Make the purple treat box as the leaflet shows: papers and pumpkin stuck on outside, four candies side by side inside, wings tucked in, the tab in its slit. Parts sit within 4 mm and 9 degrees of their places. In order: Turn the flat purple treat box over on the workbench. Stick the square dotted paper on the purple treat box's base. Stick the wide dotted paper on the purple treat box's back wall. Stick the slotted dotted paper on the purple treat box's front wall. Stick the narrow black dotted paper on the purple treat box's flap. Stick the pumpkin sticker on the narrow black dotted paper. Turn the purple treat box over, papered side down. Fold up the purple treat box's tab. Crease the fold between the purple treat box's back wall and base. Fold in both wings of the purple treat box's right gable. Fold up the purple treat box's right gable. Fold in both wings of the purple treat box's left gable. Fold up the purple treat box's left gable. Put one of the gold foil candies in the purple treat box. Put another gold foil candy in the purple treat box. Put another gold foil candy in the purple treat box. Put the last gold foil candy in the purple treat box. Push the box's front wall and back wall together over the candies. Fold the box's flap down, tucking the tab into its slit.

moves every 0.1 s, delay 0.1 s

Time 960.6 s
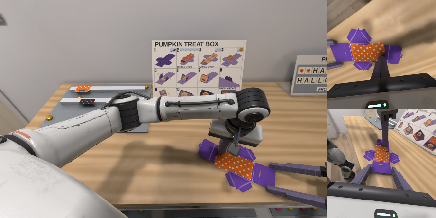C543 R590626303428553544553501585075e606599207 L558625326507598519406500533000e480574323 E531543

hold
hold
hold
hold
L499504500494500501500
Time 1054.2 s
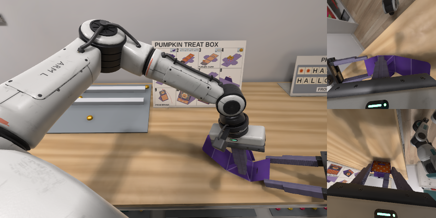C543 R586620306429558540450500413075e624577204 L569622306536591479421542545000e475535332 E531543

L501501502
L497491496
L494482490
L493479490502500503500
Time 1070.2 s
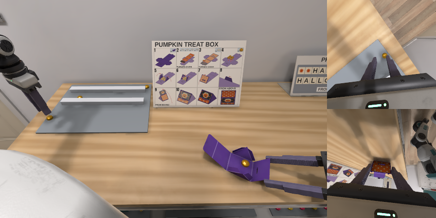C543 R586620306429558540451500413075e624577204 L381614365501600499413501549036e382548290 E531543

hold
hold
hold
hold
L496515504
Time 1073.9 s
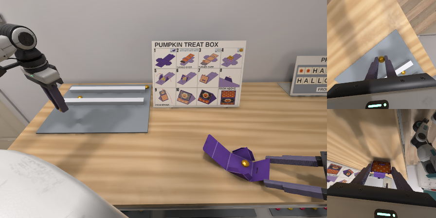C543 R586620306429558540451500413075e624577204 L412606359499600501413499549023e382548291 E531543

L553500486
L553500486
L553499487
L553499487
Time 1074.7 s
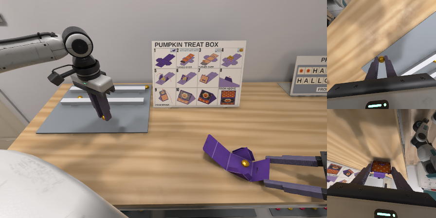C543 R586620306429558540451500413075e624577204 L455606348499600500413499549023e391540306 E531543

L552499487e531481528
L552499486e535480527
L552499487
L552499487
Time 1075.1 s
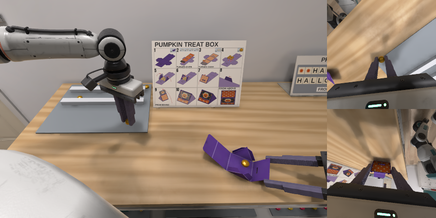C543 R586620306429558540451500413075e624577204 L480605342499600500413499549023e409528321 E531543

L553499487
L552499487
L552499487e547488515
L552499487
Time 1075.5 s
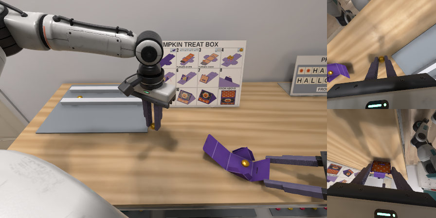C543 R586620306429558540451500413075e624577204 L500605336499600500413499549023e424525328 E531543

L552499487
L552499487
L552499487e550496502
L551500486e550496498
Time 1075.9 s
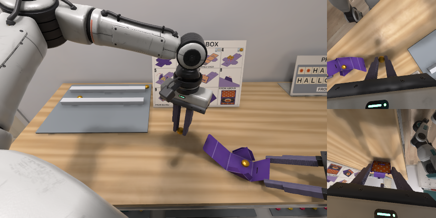C543 R586620306429558540451500413075e624577204 L526604330499600500413499549023e453521332 E531543

L551500484
L550502482
L549505480
L548507478e546505486
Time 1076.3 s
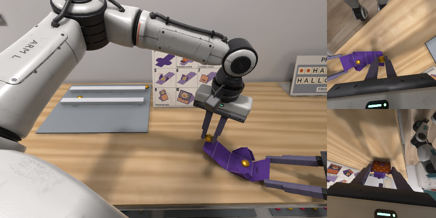C543 R586620306429558540451500413075e624577204 L548605322499600500413500549023e475523329 E531543

L546509476
L545510475
L542515477
L536522481
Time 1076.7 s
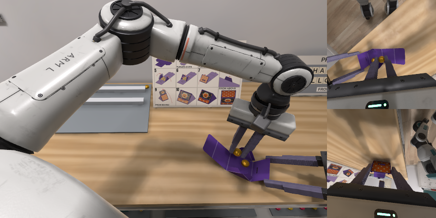C543 R586620306429558540451500413075e624577204 L565609313499600500413500549023e490526323 E531543

L522532489e522519487
L508537496e510519495
L500525501e502511500
L499509501e499502501
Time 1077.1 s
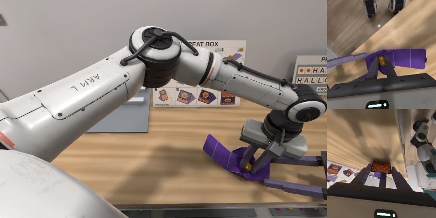C543 R586620306429558540451500413075e624577204 L573622308499600500413500549023e501534317 E531543

Le499499501
hold
L500501500
L500509500
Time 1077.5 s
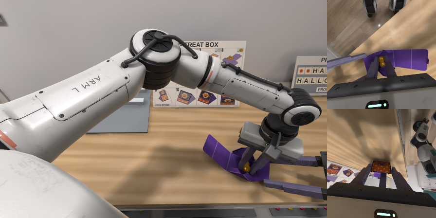C543 R586620306429558540451500413075e624577204 L573624309500600500413500549023e501535317 E531543

L500516500
L500512500
hold
hold
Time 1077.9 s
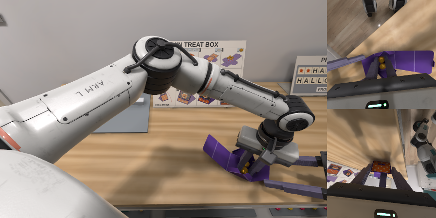C543 R586620306429558540451500413075e624577204 L573628309500600500413500549023e502538317 E531543

L500500500500500500507
hold
hold
hold
L500498500
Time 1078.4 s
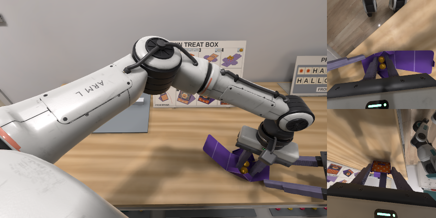C543 R586620306429558540451500413075e624577204 L573628309500600500413500549030e502538317 E531543

L500483500
L500467500
L500460500
L500463501
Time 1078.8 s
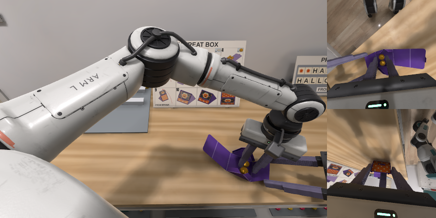C543 R586620306429558540451500413075e624577204 L573619309500600500413500549030e501534318 E531543

L500477500e497486499
L500492500e500492498
Le500498499
hold
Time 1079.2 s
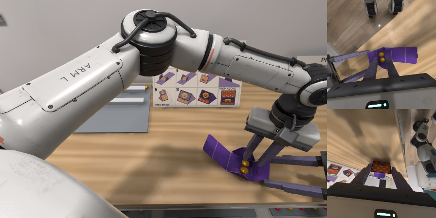C543 R586620306429558540451500413075e624577204 L573610309500600500413500549030e500528317 E531543

hold
L485493511500500500504
L469486522
L459486529
L456492530e458489520
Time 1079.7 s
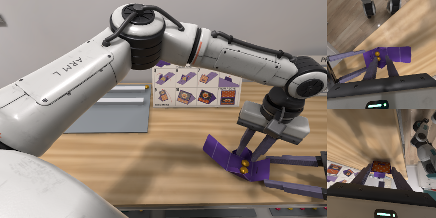C543 R586620306429558540451500413075e624577204 L564606315501600500413500549034e488525324 E531543

L456496531
L456496531
L455498531501501500500
L456498531503501499500e453496509
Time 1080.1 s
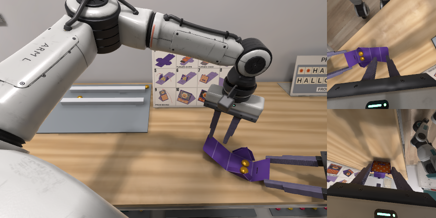C543 R586620306429558540451500413075e624577204 L545604328501600500413501549034e468523331 E531543

L456499531504501498500e452495505
L456500531505502498500
L456500531505502498500
L456500531505502498500
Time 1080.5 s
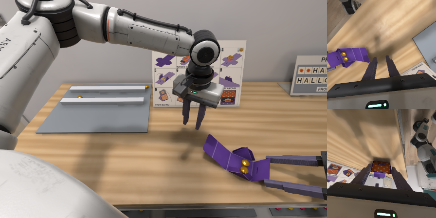C543 R586620306429558540451500413075e624577204 L526604342505600507414501551034e446522333 E531543

L455500531505502497500e453505494
L456500531505501497500e453503490
L456500531505501497500
L456501531505502498500
